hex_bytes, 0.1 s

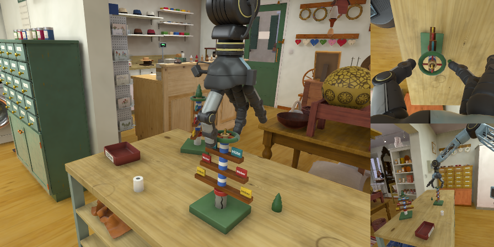R 98 203 558, 1 100 1, 70 -1 71, 81, tips 0 -53 176, 30 125 157, 0 51 178, -30 124 157. Camera 431, 0 31 95, 100 -1 0

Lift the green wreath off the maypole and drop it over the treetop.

8117FE8058008008007BD80081A8008008008008007E2800800800800
